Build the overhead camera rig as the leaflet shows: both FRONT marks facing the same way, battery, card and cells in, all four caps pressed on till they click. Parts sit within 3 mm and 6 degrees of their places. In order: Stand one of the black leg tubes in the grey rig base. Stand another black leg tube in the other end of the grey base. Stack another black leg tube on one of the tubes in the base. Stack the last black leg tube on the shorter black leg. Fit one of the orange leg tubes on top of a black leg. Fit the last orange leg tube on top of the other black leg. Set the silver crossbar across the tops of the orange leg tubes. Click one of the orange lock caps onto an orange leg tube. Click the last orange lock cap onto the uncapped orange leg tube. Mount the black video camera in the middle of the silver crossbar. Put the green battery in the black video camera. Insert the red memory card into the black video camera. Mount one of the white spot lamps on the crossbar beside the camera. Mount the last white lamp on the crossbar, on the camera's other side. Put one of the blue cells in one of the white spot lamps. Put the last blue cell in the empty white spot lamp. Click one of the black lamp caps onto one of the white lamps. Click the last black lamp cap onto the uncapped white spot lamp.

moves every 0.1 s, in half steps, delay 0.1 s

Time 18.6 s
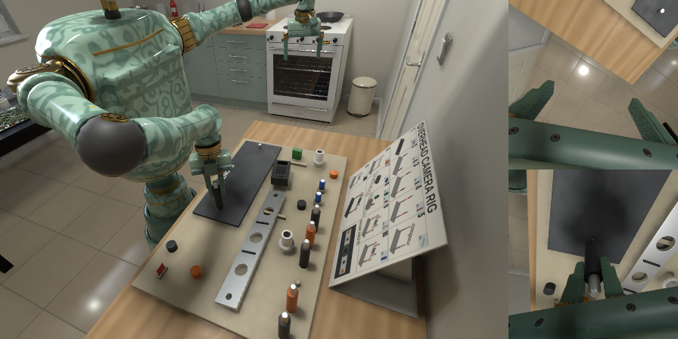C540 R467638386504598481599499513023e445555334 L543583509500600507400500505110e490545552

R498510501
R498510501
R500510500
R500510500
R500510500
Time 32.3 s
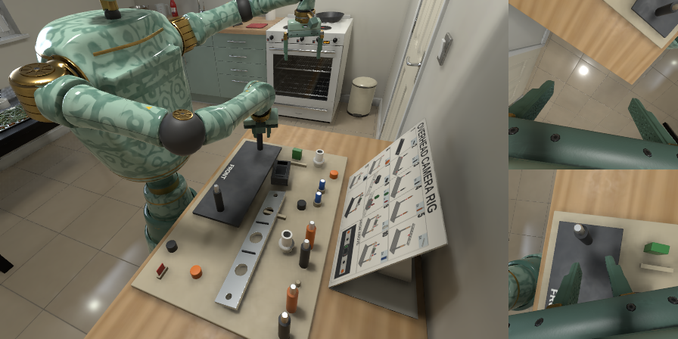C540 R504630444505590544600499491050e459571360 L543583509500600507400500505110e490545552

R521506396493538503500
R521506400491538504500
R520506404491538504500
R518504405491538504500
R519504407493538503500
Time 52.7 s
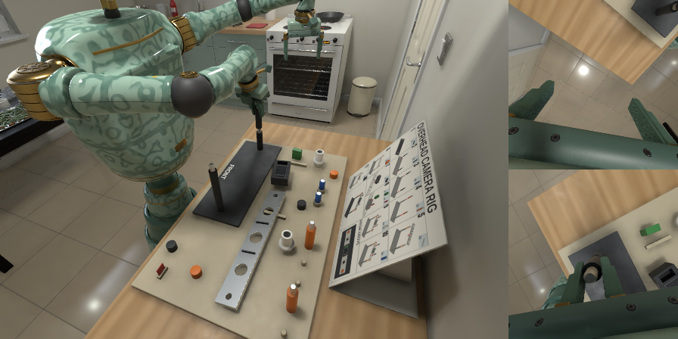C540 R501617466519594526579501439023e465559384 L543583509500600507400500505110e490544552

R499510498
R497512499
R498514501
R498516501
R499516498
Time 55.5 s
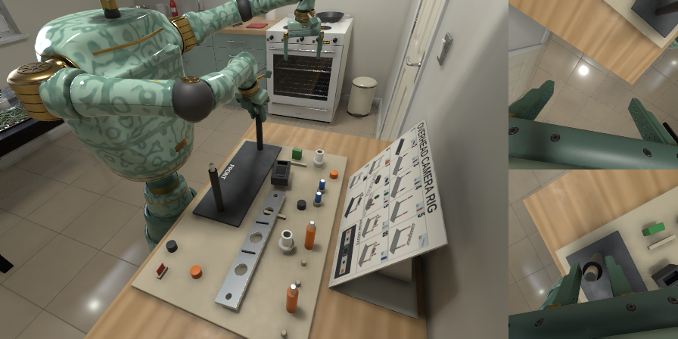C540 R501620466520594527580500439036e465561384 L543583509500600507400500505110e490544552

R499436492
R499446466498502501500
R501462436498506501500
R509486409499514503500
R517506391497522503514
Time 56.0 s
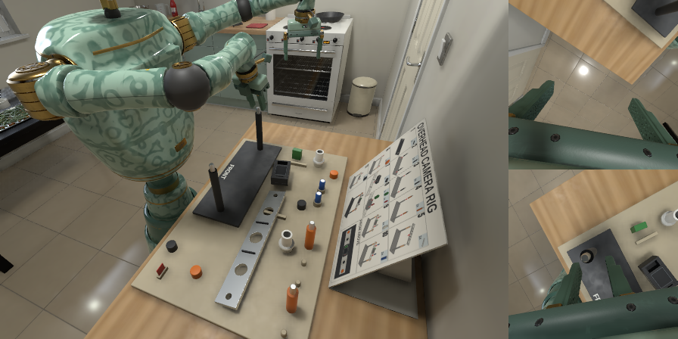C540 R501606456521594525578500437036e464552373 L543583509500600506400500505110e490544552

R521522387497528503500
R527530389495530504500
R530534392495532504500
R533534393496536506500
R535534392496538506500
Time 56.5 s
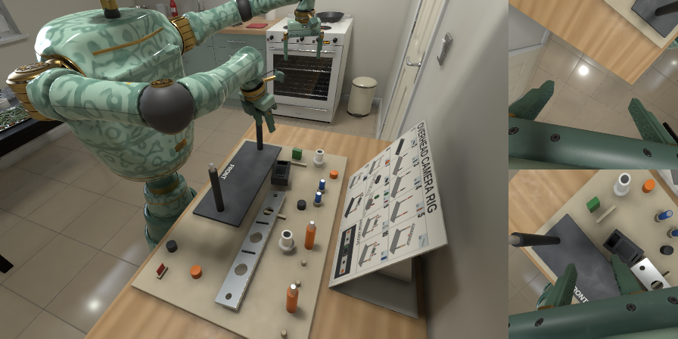C540 R507612430523596518561500421050e460554358 L543583509500600507400500505110e490544552

R535532394496538506500
R535530394495538504500
R535530394496538506500
R537526393498538505500
R537524393498538505500
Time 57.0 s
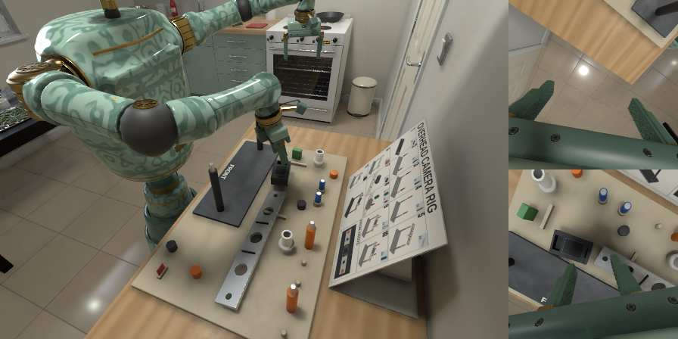C540 R516621401522597507530500404050e454557347 L543583509500600507400500505110e490544552

R536520391498536505500
R536518391498534505500
R535512392499530503500
R533506393499526503500
R526500398499520503500
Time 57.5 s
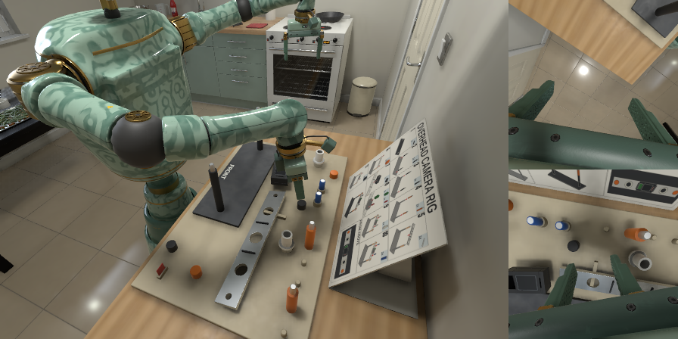C540 R527626369517598500496500400050e452560343 L543583509500600507400500505110e490544552

R520500409498514501500
R511506439
R504512468
R500508489
R499502498
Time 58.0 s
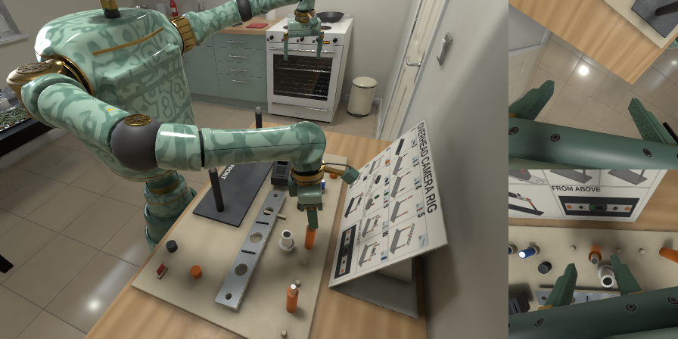C540 R530628352516599498487500401050e451561343 L543583509500600507400500505110e490544552

hold
hold
R500514500
R501530502501502502500
R501536502
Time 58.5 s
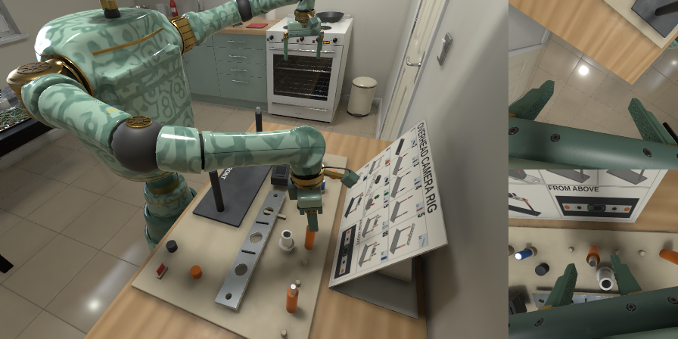C540 R530632352516599498487500401050e452563344 L543583509500600507400500505110e490544552

R501534502
R500534500
R498534501
R498532501
R500530500
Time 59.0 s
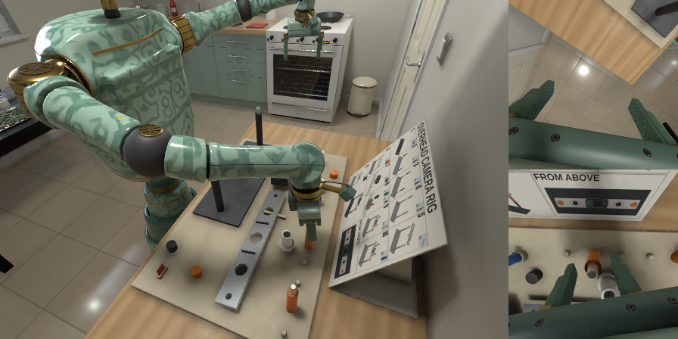C540 R530640352515599498486500401050e453568346 L543583509500600507400500505110e490544552

R500526500
R500518500
R498510501
hold
hold
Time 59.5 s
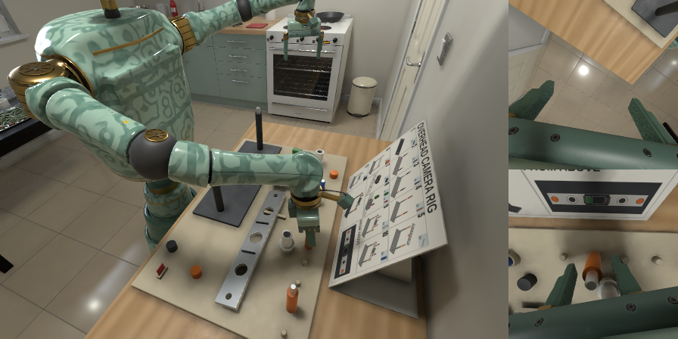C540 R530645352515599498486500401050e453571348 L543583509500600507400500505110e490544552

R500498500500500500462
hold
hold
hold
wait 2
R498476501
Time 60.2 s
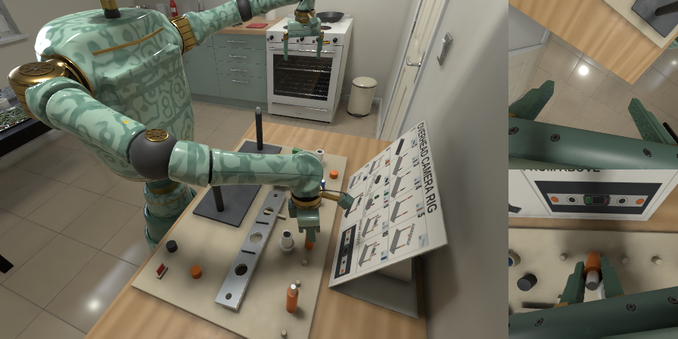C540 R530645352515599498486500401023e453571348 L543583509500600507400500505110e490544552

R495450504500504500500
R478428516500512500500
R461420530500522500500e473458451
R440420538500530500500
R428426541500536500500
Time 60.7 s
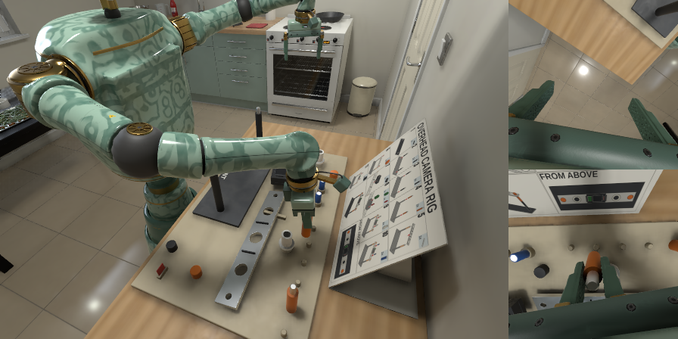C540 R525630357516599496475500403023e448561338 L543583509500600507400500505110e490544552

R422434542501538502500
R421440540502540504500
R422446537501540502500
R422448535501540502500
R422450535501538502500
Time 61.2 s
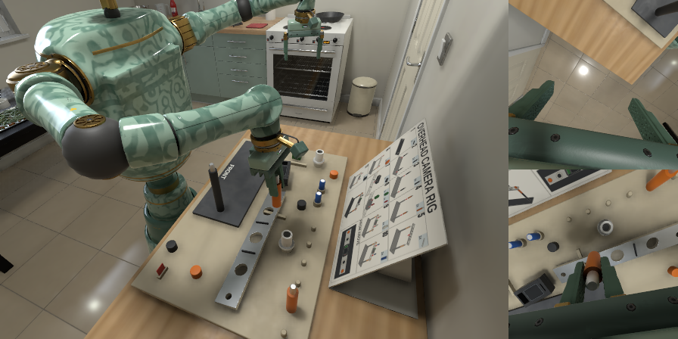C540 R506614367514599491444500417023e440552329 L543583509500600507400500505110e490544552

R420450536501538502500
R419448539501540502500
R416448538501540502500
R413448541501538502500
R411448542501536502500
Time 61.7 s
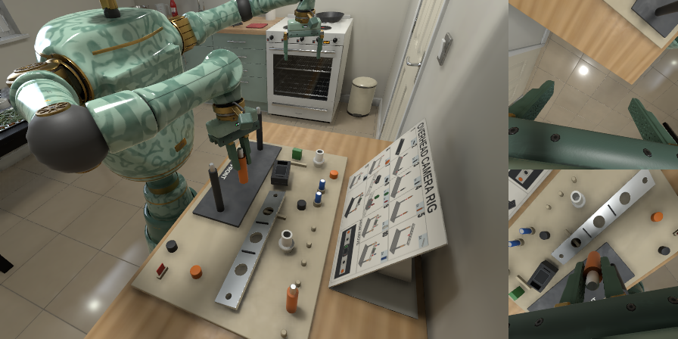C540 R487601376511599487421501439023e437547327 L543583509500600507400500505110e490544552

R419456541499532503500
R431470536499524503500
R454492526501514502500
R478506514501508502500
R492508506501504502500
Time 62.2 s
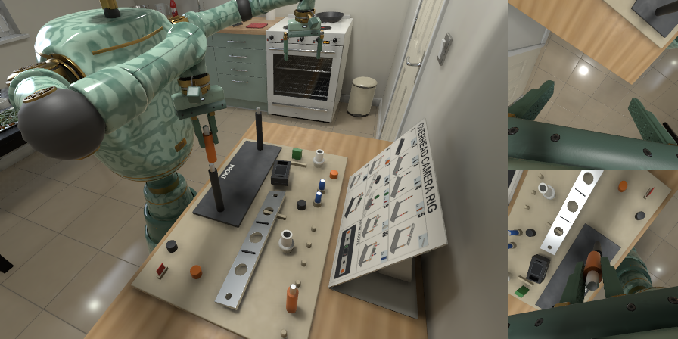C540 R468593385507599485408501460023e437543328 L543583509500600507400500505110e490544552

hold
hold
R500500500
hold
hold
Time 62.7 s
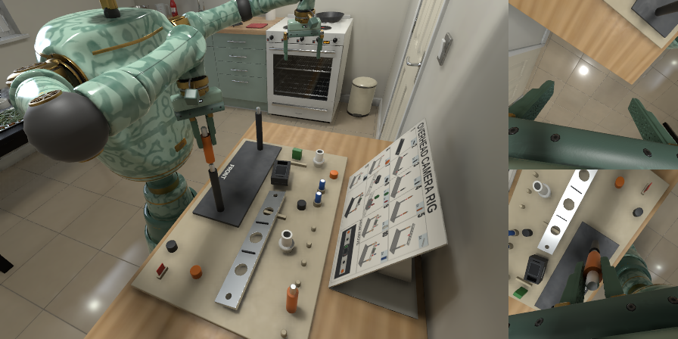C540 R468594386506599485408500462023e438544328 L543583509500600507400500505110e490544552

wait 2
R500502500
R500508500
R500510500501500502500
R498510501
R498510501
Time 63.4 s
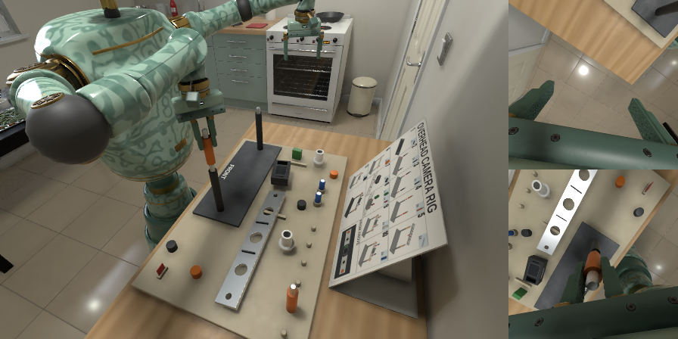C540 R468596386505599485408499462023e438545328 L543583509500600507400500505110e490544552

R498510501
R498510501
R500510500
R499512498
R499514498
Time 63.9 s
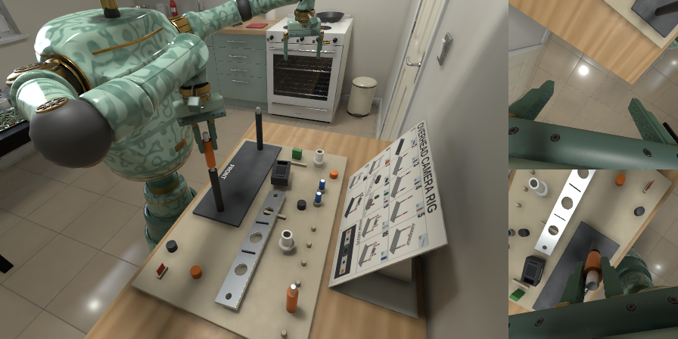C540 R468598386505599485408499462023e438547328 L543583509500600507400500505110e490544552

R500514500
R500516500
R500516500
R497518499
R497518499
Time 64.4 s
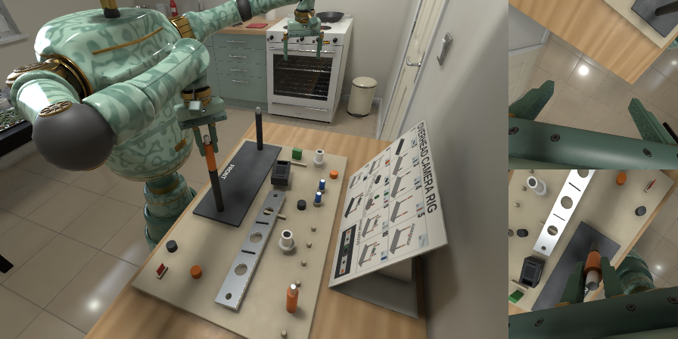C540 R468600386505599485408499462023e438548328 L543583509500600507400500505110e490544552

R499518498
R500516500
R500516500
hold
R499516498
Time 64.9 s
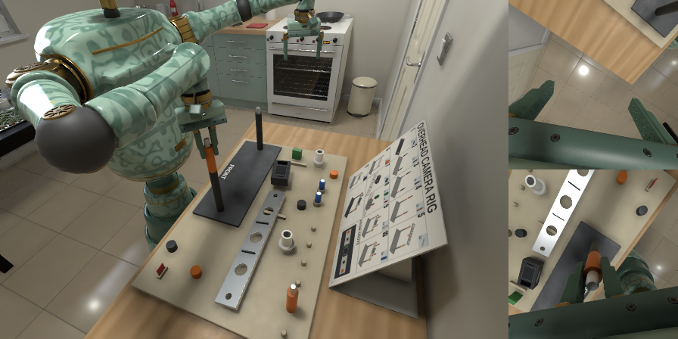C540 R468602386506599485408500462023e438549328 L543583509500600507400500505110e490544552

hold
hold
R499510498
R499504498501500502513
R499502498
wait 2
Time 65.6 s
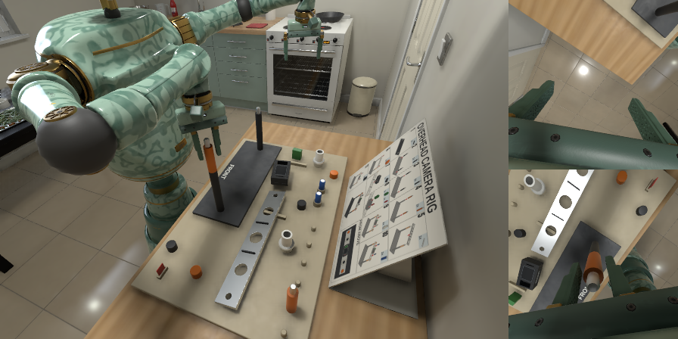C540 R468602386505599485408499462036e438549328 L543583509500600507400500505110e490544552

R498494501
R500478500
R500462500499500498500
R498452501
R500454496
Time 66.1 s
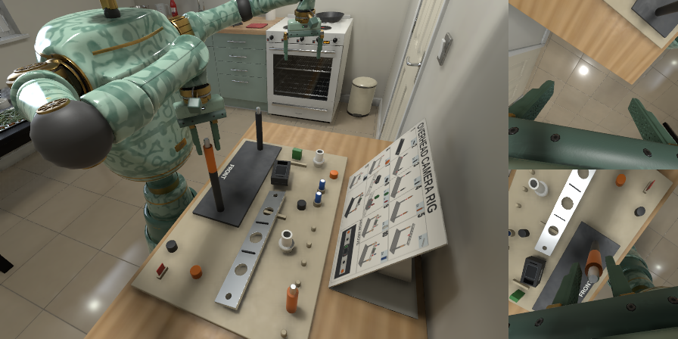C540 R468595386506599485408500462036e438545328 L543583509500600507400500505110e490544552

R511476474497498499500
R523500447495496498500
R535524424492494497500
R548538412491492495514
R556544411489490494500
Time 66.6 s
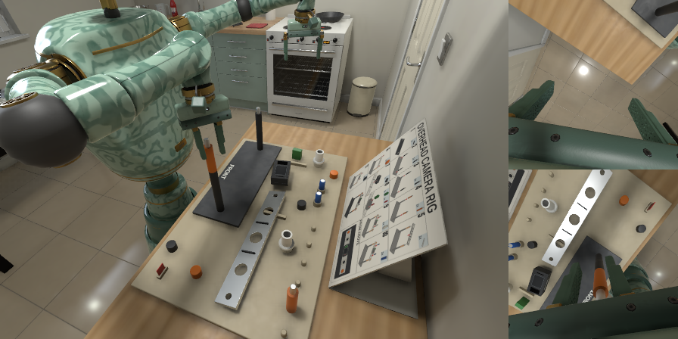C540 R474596374508598481409500459036e433542324 L543583509500600507400500505110e490544552

R561546413487490495500
R564548416486490493500
R566548415487488490500
R565546414487488490500
R563546413487488490500
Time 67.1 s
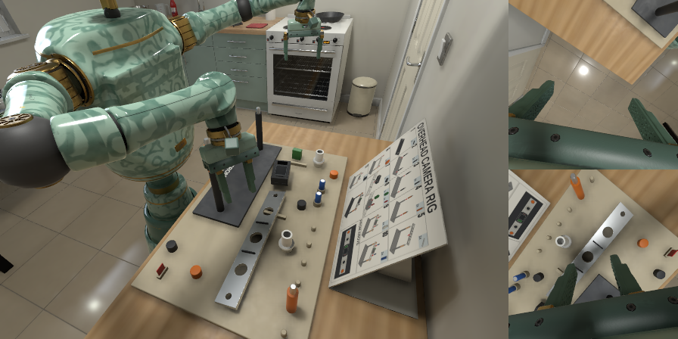C540 R490608351515595472413499450050e428547320 L543583509500600507400500505110e490544552

R563544413487488490500
R561544413487488490500
R559542410488490492500
R555542409490490491500
R550540414492492492500
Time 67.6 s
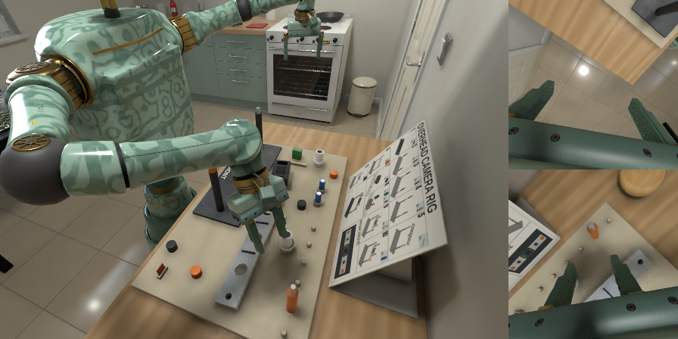C540 R506620327524590464418499442050e427555320 L543583509500600507400500505110e490544552

R543538423493494494500
R531528445496496495500
R517520469
R508508488
hold
